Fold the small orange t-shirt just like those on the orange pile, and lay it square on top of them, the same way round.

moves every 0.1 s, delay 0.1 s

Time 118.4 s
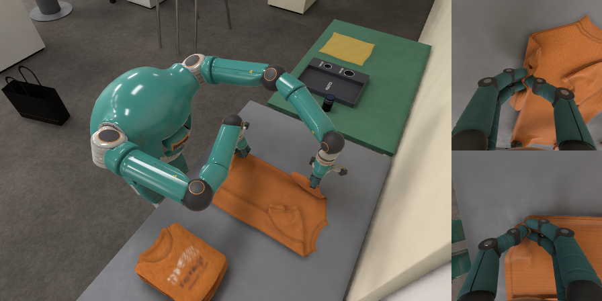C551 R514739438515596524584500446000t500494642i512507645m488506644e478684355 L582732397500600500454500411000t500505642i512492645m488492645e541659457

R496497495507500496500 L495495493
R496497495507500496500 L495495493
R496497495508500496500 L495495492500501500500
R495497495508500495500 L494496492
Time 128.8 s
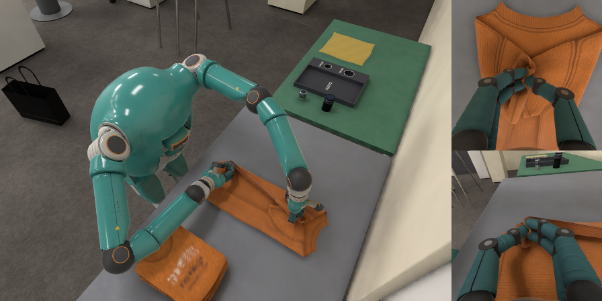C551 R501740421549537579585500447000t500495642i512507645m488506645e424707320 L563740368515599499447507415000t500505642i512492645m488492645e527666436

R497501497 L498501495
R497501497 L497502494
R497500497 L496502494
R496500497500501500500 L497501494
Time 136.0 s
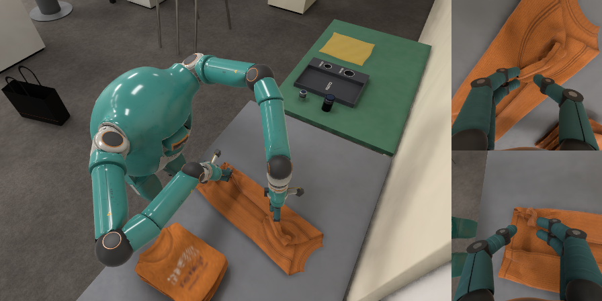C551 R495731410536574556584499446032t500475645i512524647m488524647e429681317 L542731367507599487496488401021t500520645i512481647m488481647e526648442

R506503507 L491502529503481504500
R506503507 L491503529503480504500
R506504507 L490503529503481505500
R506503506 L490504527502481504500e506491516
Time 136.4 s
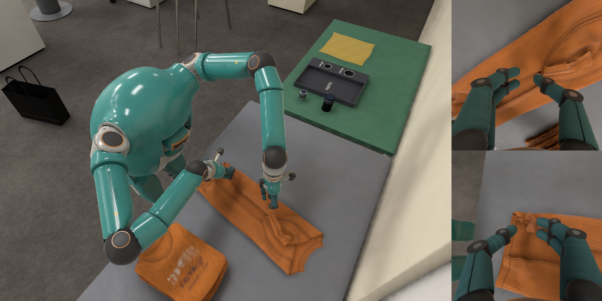C551 R498732413536574556584499446032t500475645i512524647m488524647e434683318 L538732379504600492525492403021t500520645i512481647m488481647e528641448

R506504506 L490504524502481504500e507495514
R505504505 L490505520503482504500e508500512
R504504505 L491504516503484503500
R504505504 L492506514502486502500
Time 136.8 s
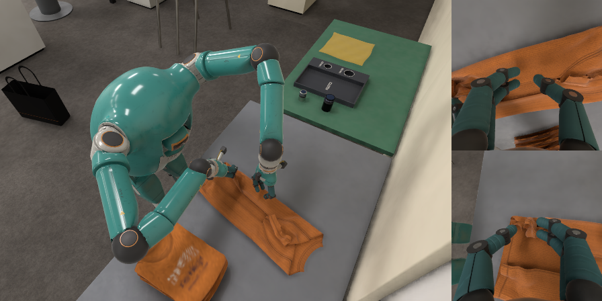C551 R500733415536574556584499446032t500475645i512524647m488524647e438685320 L533734389499600496550497413021t500520645i512481647m488481647e530638455

R504505504500499500500 L492506511502488501500
R504505504 L493508510502490500500e501500502
R503505504 L493508508501492500500e503502502
R503505504 L494509507501492500500e503503501
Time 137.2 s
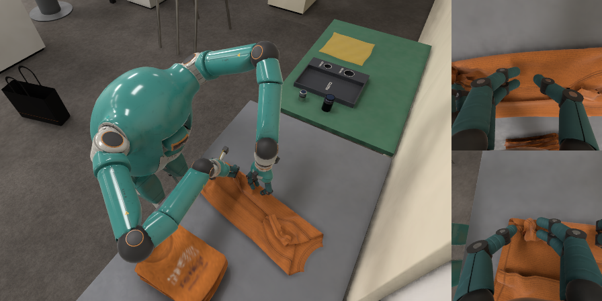C551 R502736417536574556585499447032t500475645i512524647m488524647e440687321 L530737394499600498564499423021t500520645i512481647m488481647e530637456

R503504503 L495509505501493499500e502504499
R502504502 L495510504501493499500e502505498
R502504502 L496508503501494500500e503506499
R502503502 L497506503501495500500e502504499
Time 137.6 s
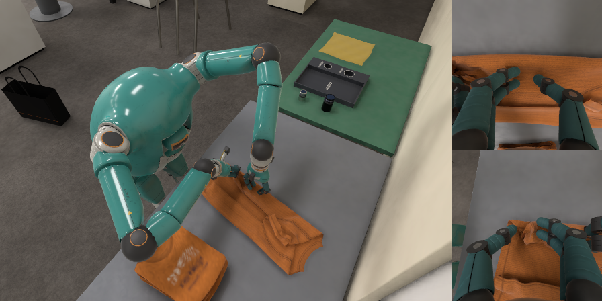C551 R503737418536574556585499447032t500475645i512524647m488524647e442689322 L528741396500600499572499431021t500520645i512481647m488481647e531638456

R501503502 L498505502e501503499
L499501500
hold
hold
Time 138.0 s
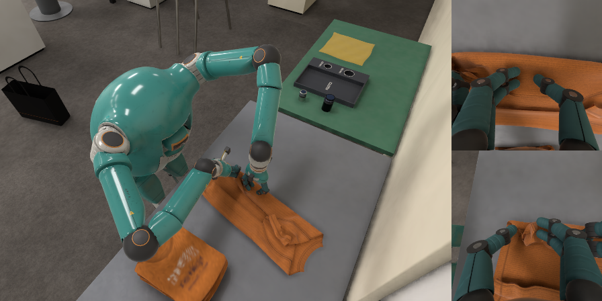C551 R503738419536574556585499447032t500475645i512524647m488524647e443690323 L527743396500600500574500433021t500520645i512481647m488481647e532640456

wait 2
L500501500
L500502500
L500503500
L500503500
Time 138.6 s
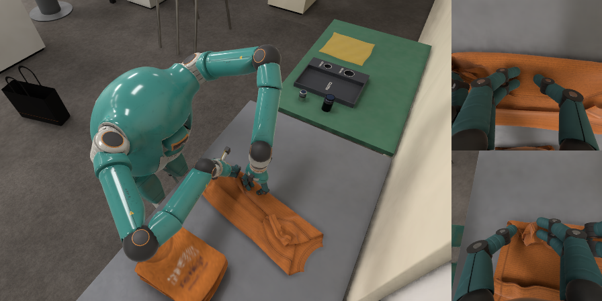C551 R503738419536574556585499447032t500475645i512524647m488524647e443690323 L527743396500600500574500433021t500520645i512481647m488481647e532640456

L500503500
hold
L500502500
L500503500
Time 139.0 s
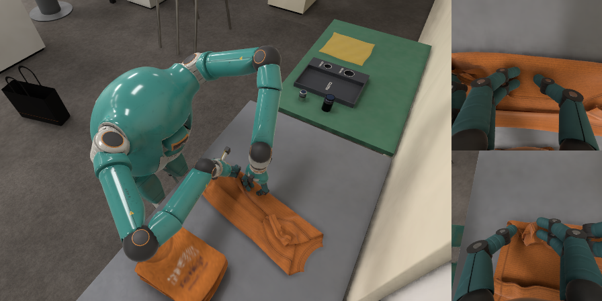C551 R503738419536574556585499447032t500475645i512524647m488524647e443690323 L527744396500600500574500433021t500520645i512481647m488481647e532640455

L500503500
L500503500
Lt500501501
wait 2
Rt500502500i500498500m500498500
Rt500505499i500496499m500496499
Rt500501500i500499500m500499500
Rt500503499i500497499m500497499 Lt500502500
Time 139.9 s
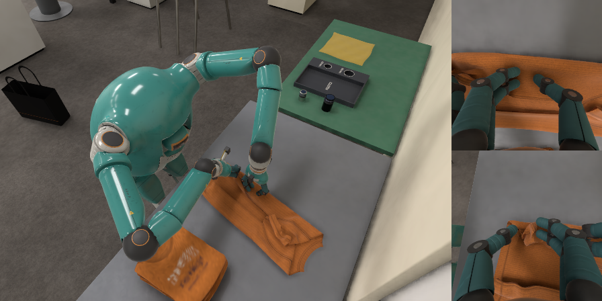C551 R503738419536574556585499447030t500476645i512523647m488523647e443690323 L527744396500600500574500433021t500519645i512481647m488481646e532641455

Rt500501500i500498500m500498500 Li500499500m500499500
Rt500502500
Rt500505499i500497499m500497499 Lt500502501m500499501
Rt500500501i500499501m500499501
Rt500501500i500498500m500499500
Rt500500501m500499501
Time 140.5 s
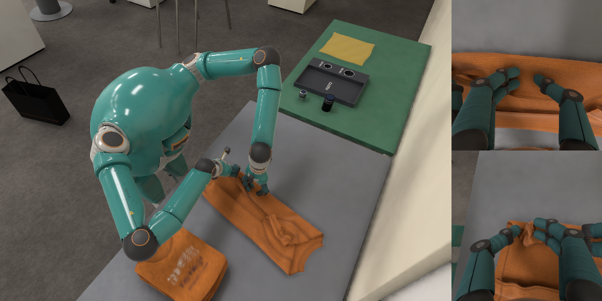C551 R503738419536574556585499447021t500481645i512519646m488519646e443690323 L527744396500600500574500433022t500520645i512481646m488481647e532641455

Rt500502500m500499500 Li500499501
Rt500505499i500497499m500496499
Rt500501500i500500501m500499500
Rt500503499i500498499m500497499
Rt500500501i500498501m500498501 Lt500503501
Rt500501500i500499500m500499500
Rt500504499i500497499m500497499
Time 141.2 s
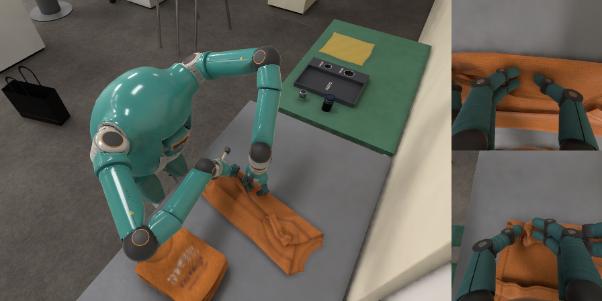C551 R503738419536574556585499447015t500484645i512516646m488516646e443690323 L527744396500600500574500433022t500520645i512481647m488481647e532641455

Rt500501500i500499500m500499500
Rt500503499i500497499m500497499
Rt500499501i500501501m500501501
Rt500502500i500498500m500498500
Rt500500501i500499501m500499501
Rt500502500i500498500m500498500
Rt500499500 Lm500498500
Rt500503499i500498499m500498499
Rt500501500i500497500m500497500
Rt500502500i500498500m500498500
Rt500504499i500497499m500496499
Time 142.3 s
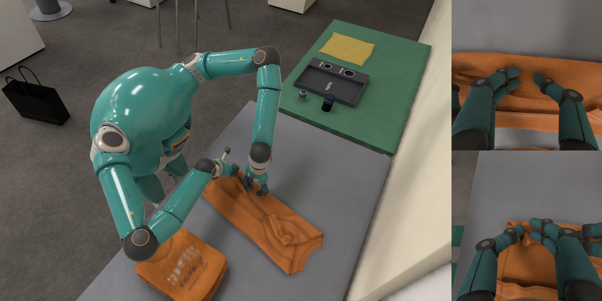C551 R503738419536574556585499447007t500488645i512512646m488512646e443690323 L527744396500600500574500433022t500520645i512481647m488481646e532641455

Rt500499500i500501500m500501500
Rt500501499i500498499m500498499
Rt500504499i500496499m500496499
Rt500507497i500494498m500494498
Rt500506498
Rm500496499
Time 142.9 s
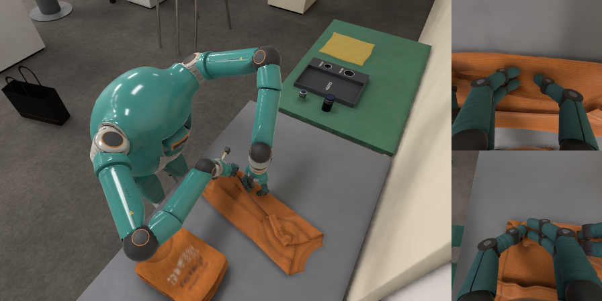C551 R503738419536574556585499447000t500493643i512507645m488507645e443690323 L527744396500600500574500433022t500520645i512481647m488481646e532641455

Ri500498500 Lm500499501
Rt500502500 Lt500503501
hold
Rt500503499i500497499m500498499
Rt500500503i500499502m500499502
hold
Rt500501502i500498501m500498501
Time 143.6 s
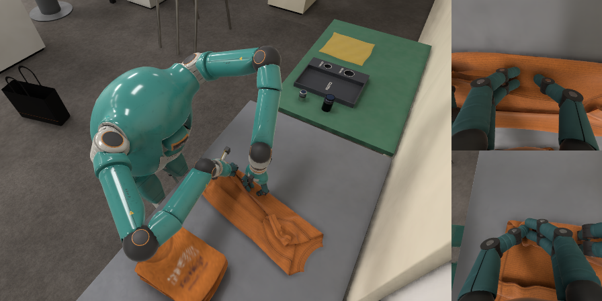C551 R503738419536574556585499447000t500495644i512505645m488505645e443690323 L527744396500600500574500433022t500520645i512481647m488481647e532640455

Rt500504500i500495500m500495500 L500500500
Rt500503499i500497499m500497499
Rt500507497i500494498m500494498 Lt500503501
Rt500511495i500491496m500491496 Li500499500
Rt500510495
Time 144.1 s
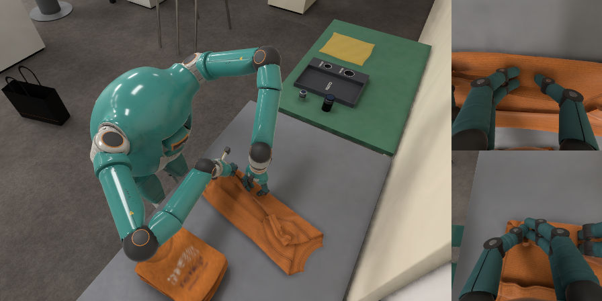C551 R503738419536574556585499447000t500497646i512504647m488504647e443690323 L527744396500600500574500433024t500521646i512481647m488481647e532640455

hold
Lt500501500
hold
Lm500500499
hold
Lt500501500
hold
hold
Lt500500501m500500501
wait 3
Lt500500499
hold
hold
Li500500499
Li500500499
Li500500501
Li500500501
hold
hold
Lt500500501
Lm500500499
hold
Lt500499500
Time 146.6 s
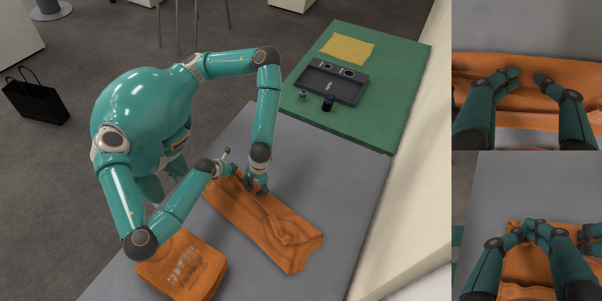C551 R503738419536574556585499447000t500497645i512503647m488503647e443690323 L527744396500600500574500433022t500520646i512481647m488481646e532640455

hold
hold
Lm500500501
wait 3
Rt500506497i500494497m500494497
Rt500499498i500501498m500500498
Rt500492500i500507499m500507499
Rt500490500i500509500m500508500
Rt500492501i500507501
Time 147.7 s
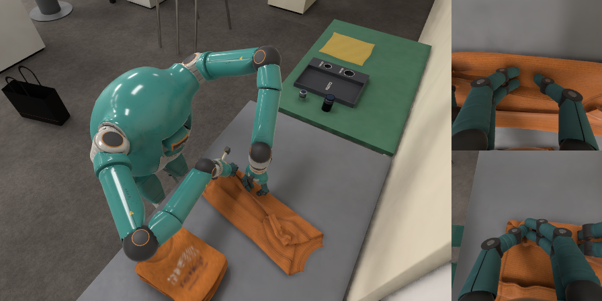C551 R503738419536574556585499447000t500493645i512506646m488506646e443690323 L527744396500600500574500433022t500520646i512481647m488481647e532640455

Lt500500499i500500499
Rm500502500
hold
Rt500497500i500503500m500503500
Rm500503500
Li500500501
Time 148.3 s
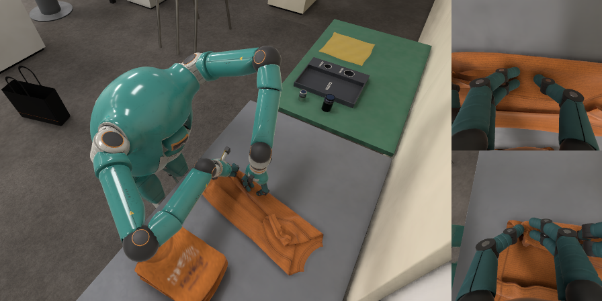C551 R503738419536574556585499447009t500487645i512512647m488512646e443690323 L527744396500600500574500433022t500520645i512481646m488481647e532640455

Rm500501500
Rt500497500i500503500m500503500
Ri500503500m500503500
Lt500500501
Ri500501500m500501500 Lm500500499
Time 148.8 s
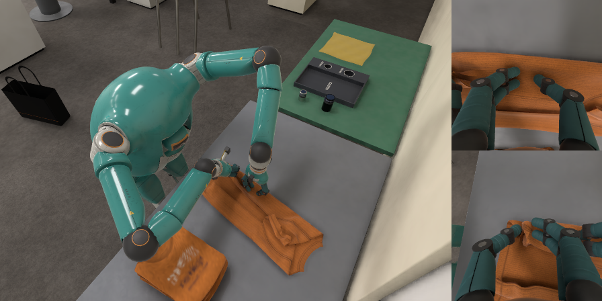C551 R503738419536574556585499447018t500482645i512517647m488517647e443690323 L527744396500600500574500433022t500520645i512481647m488481647e532640455

Rt500497500i500503500m500503500
Ri500503500m500503500
hold
Ri500501500m500501500 Lm500500501
Rt500497500i500503500m500503500
Ri500503500m500503500
Lt500501500
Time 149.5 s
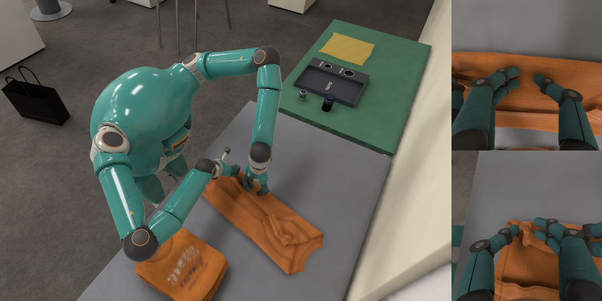C551 R503738419536574556585499447026t500478646i512521647m488521647e443690323 L527744396500600500574500433022t500520646i512481647m488481647e532640455

Ri500501500m500501500
Rt500497500i500503500m500503500
Rm500503500
hold
Rm500501500
Rt500497500i500503500m500503500
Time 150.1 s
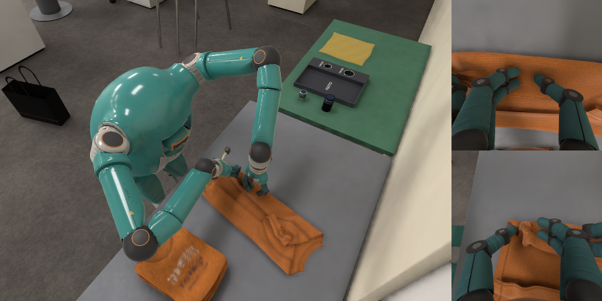C551 R503738419536574556585499447034t500474646i512525647m488525647e443690323 L527744396500600500574500433022t500520646i512481647m488481647e532640455

Ri500503500m500503500
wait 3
Lt500500499
L500502500t500499500
Lm500499500
L500503500
hold
Lt500501500
hold
hold
Rt500501500i500498500m500499500
R501500501498500501500t500503499i500497499m500498499
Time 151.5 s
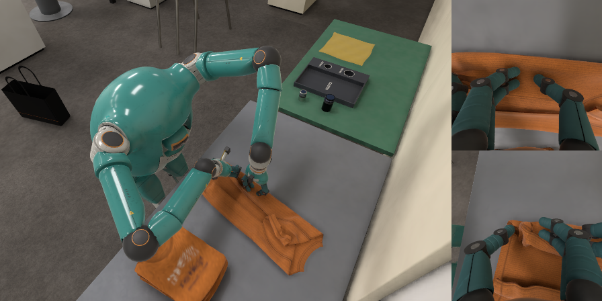C551 R503738419536574556585499447040t500471646i512528647m488528647e443690323 L527744396500600500574500433022t500520645i512481647m488481646e532641455

R501500502496500503500t500506499i500495499m500495499
R501500502494500504500t500502500i500498500m500499500
R502501503493500505500t500504500i500497500m500497500 L500502500
R502502502492500506500t500499501i500501501m500500501
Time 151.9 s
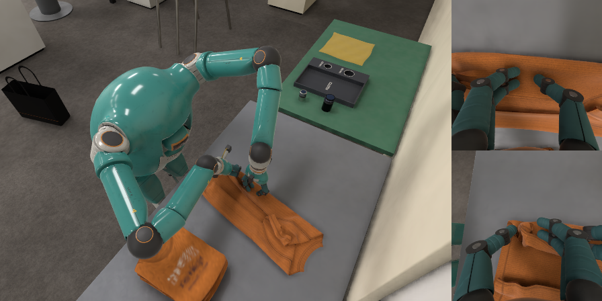C551 R504738419533578552585499447032t500475645i512524646m488525646e446688324 L527744396500600500574500433022t500520645i512481647m488481646e532641455

R501503502491500506500i500501500 Li500499500
R501503502491500506500t500498500 Lt500500501
R501503502491501506500
R501504501491500505500
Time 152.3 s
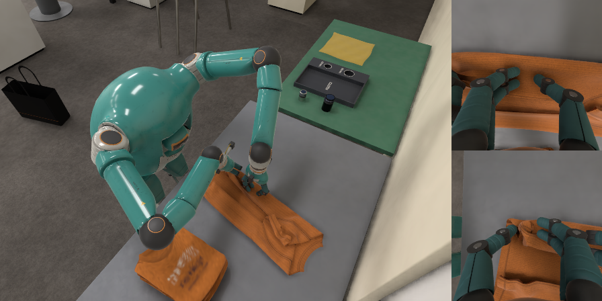C551 R504740420526587542585500447033t500475646i512525647m488525647e455684329 L527744396500600500574500433022t500520645i512481646m488481646e532641455

R501506501492500505500
R501506500493500504500 Lt500501500
R500505500494500503500
R500502500497500502500 Lm500500501
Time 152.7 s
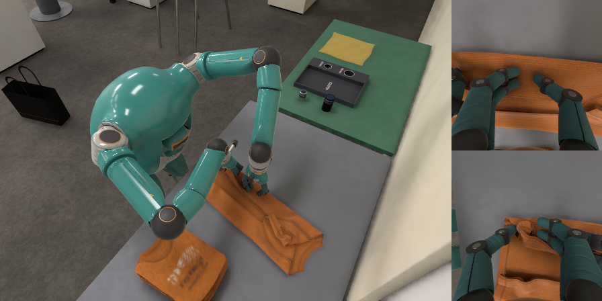C551 R504742420520593531584500446034t500474645i512525647m488525647e461682334 L527744396500600500574500433022t500520646i512481646m488481646e532641455

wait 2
Li500501500
Rm500499499
Rt500505499i500496499m500495499 Lm500500499
Rt500510497i500492498m500492498 Lt500501500
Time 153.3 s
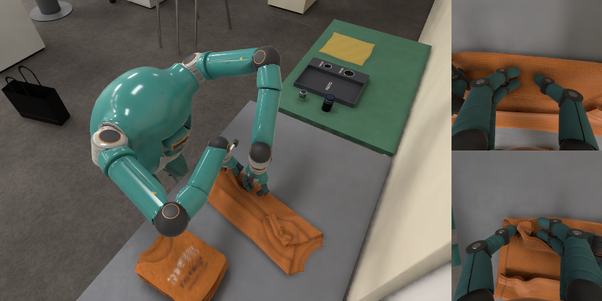C551 R504742420519594529584500446033t500474645i512525646m488524647e463681335 L527744396500600500574500433022t500520645i512481646m488481647e532641455

Rt500513496i500490497m500490497
Rt500511497i500491498m500491498
Rt500507498i500493499m500493498 Lt500501501i500500501m500500501
Rt500505499m500494499
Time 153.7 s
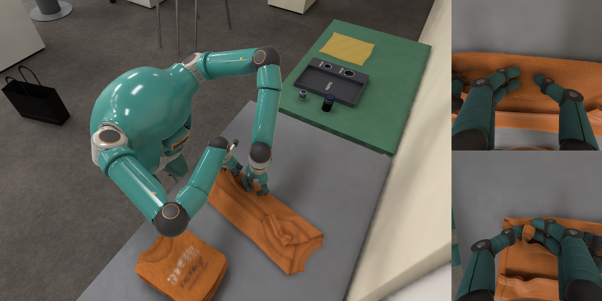C551 R504742420519594529584500446010t500487642i512515644m488514644e463681335 L527744396500600500574500433022t500520645i512481646m488481646e532641455

Rt500504500i500496500m500495500
Ri500496500m500496500
Rt500503500i500496500m500496500
Rt500504499i500496499m500496499 L500503500i500499500
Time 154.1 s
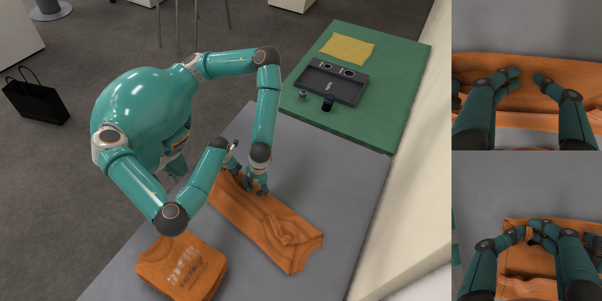C551 R504742420519594529584500446001t500492641i512510644m488509644e463681335 L527744396500600500574500433022t500520646i512481647m488481647e532640455

Rt500504499i500496499m500496499
Rt500504499i500496499m500496499 Lm500499500
Rt500504499m500496499 L500502500
Ri500497500
Rt500504499m500495499
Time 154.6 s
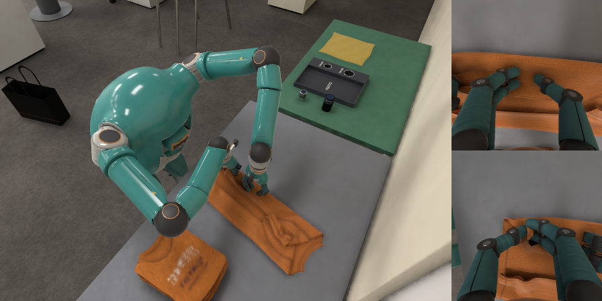C551 R504742420519594529584500446000t500494641i512506643m488507644e463681335 L527744396500600500574500433022t500520646i512481647m488481647e532640455

hold
Rt500505498i500497499m500494498
Lt500502500
Ri500497499m500494498
Li500499500
hold
Rt500506498 Lt500501500
Ri500497499m500493498
L500503500
R498499499502500499500
R497498497504500498500t500507497i500497499m500492497 L500502500
R496497496506501497500 Lt500501501
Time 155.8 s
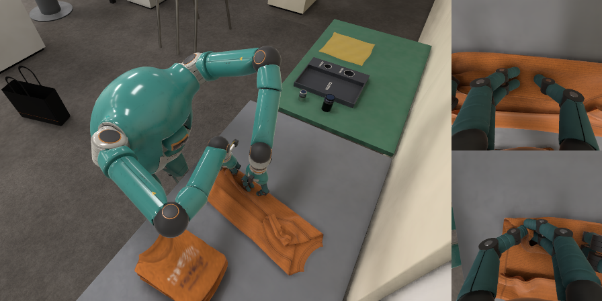C551 R504742420519594530584500446000t500495643i512503643m488507645e462681335 L527744396500600500574500433023t500520645i512481646m488481646e532641455

R495496495508501496500
R495496495509501495500
R494497495509501495500i500498499
R493498495509501495500e475506484
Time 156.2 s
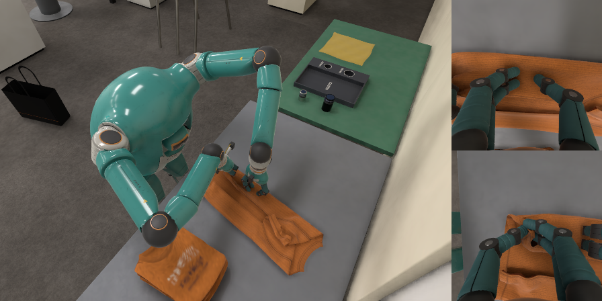C551 R502740418525589539584501445000t500495643i512502643m488507646e454684329 L527744396500600500574500433022t500520645i512481646m488481646e532641455

R493498494510502495500e473506485
R493499494511502495500
R494501494511502495500
R494501494511502495500
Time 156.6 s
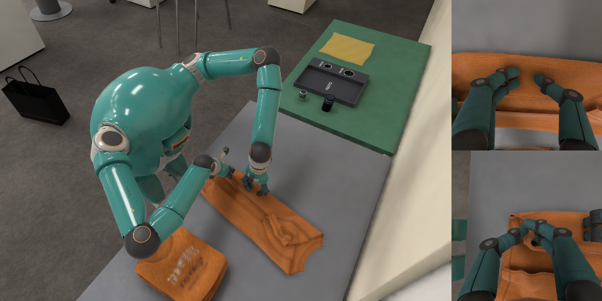C551 R500740417531581549583502444000t500495643i512502643m488507646e443687322 L527744396500600500574500433022t500520645i512481646m488481646e532641455

R494501495511502495500 Li500500501
R493501495511501495500
R494502495510501496500
R495502495509501496500
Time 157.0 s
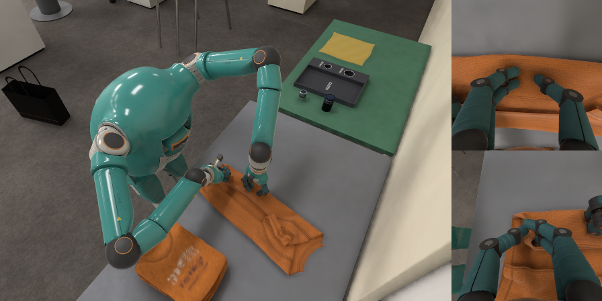C551 R496740414539568562582506443000t500495643i512502643m488507646e430692318 L527744396500600500574500433022t500520645i512481647m488481646e532641455

R495502496508501497500
R495502497507501497500
R496502497505501497500
R498502498503501498500 Li500499500
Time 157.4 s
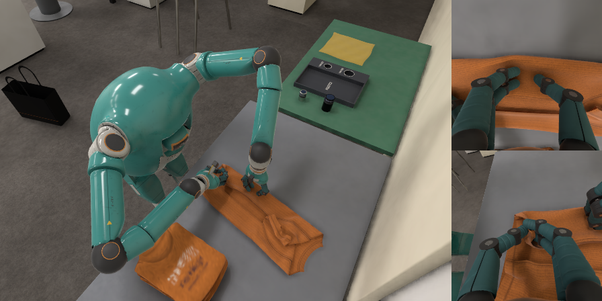C551 R494740413543559569581508442000t500495643i512502643m488507646e422694316 L527744396500600500574500433022t500520646i512481647m488481646e532641455

hold
hold
hold
hold
R499500501500500502500
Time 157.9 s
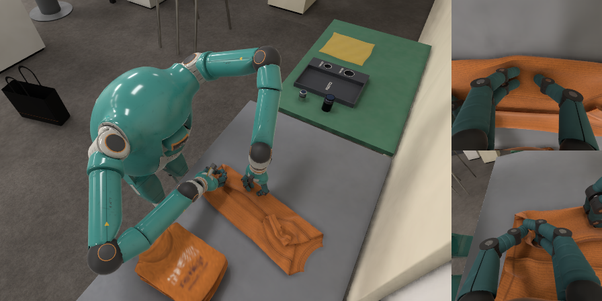C551 R494741412544556570581508442000t500495643i512502643m488507646e420695316 L527744396500600500574500433022t500520646i512481647m488481646e532641455

R497500502500500503500 Lm500500501
R496500503500500504500
R495500503500500504500
R496501503501500504500 Li500500499
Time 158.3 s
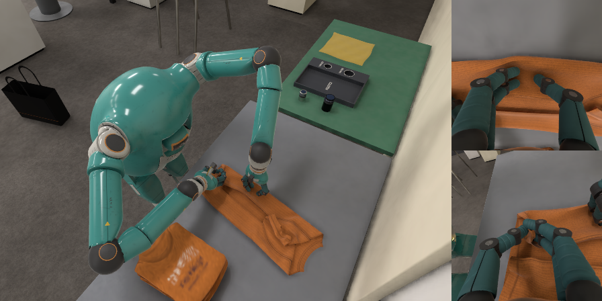C551 R492741413542558570580512442000t500495643i512502643m488507646e420695316 L527744396500600500574500433023t500520646i512481647m488481647e532641455

R497501502501500503500
R497500501500500502500t500503499i500501501m500494498 Li500501500
R497500501500500502500t500495501i500507502m500501499
R498500502500499503500t500490502i500512503m500506500
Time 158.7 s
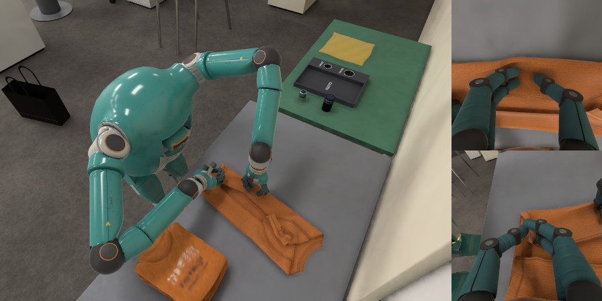C551 R491741414540559570580515442000t500495643i512502643m488508646e421695316 L527744396500600500574500433023t500520646i512480646m488481647e532641455

R498500502t500490503i500510503m500505500 L501502500
R498500501499499502500t500489502i500509502m500508501
R497500501499499502500t500494501i500506501m500505501 Lm500499499
R497500502500499503500t500495500i500506500m500505500
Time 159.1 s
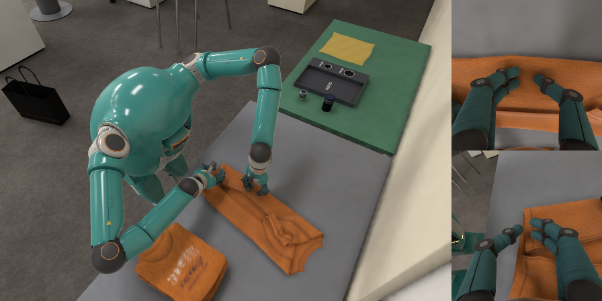C551 R490741415537561570580518443014t500483646i512514647m488515647e422694316 L527744396500600500574500433022t500520646i512481646m488481647e532641455

R496500503500499503500t500497500m500503500
R495500504499498504500t500496500i500504500m500504500e506493499 L500502500t500501500
R494499504499498504500i500503500e506494500
R492499505499498505500e505497500
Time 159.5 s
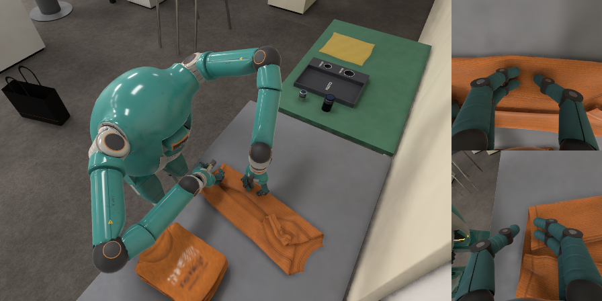C551 R488741416532563571580521444024t500479646i512519647m488519647e424693316 L527744396500600500574500433022t500520645i512481646m488481646e532641455

R491500505500498505500e505499502 L500503500m500500501
R491500505500498505500
R491500505499498505500 L500502500
R492499504499498505500 Lt500501501
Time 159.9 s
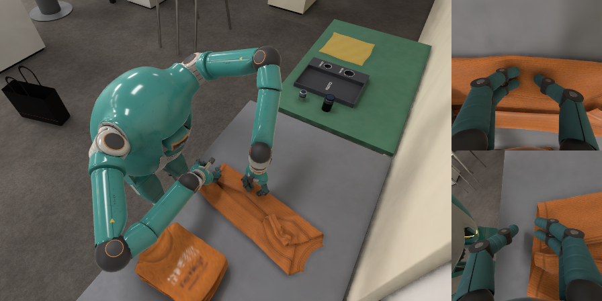C551 R484741418526566571580527446026t500478646i512521647m488521647e426692317 L527744396500600500574500433022t500520645i512481646m488481647e532641455

R494499503499498505500
R496499502499498505500
R498499500498498505500
R499497498496498505500
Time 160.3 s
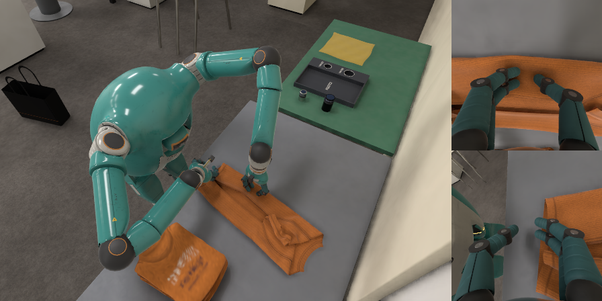C551 R481741420519568570579532448026t500478646i512521647m488521647e428691317 L527744396500600500574500433022t500520646i512481646m488481647e532641455

R499494498495498505500
R499491497494498505500 Li500499501
R499490497494498505500
R499488496494499505500
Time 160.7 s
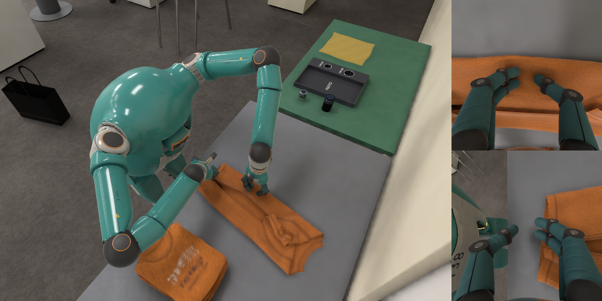C551 R480738418512575565578533448026t500478646i512521647m488521647e432687318 L527744396500600500574500433022t500520646i512481647m488481647e532641455

R498488496495499504500
R499492497497499503500
hold
R500500500 Lm500501500
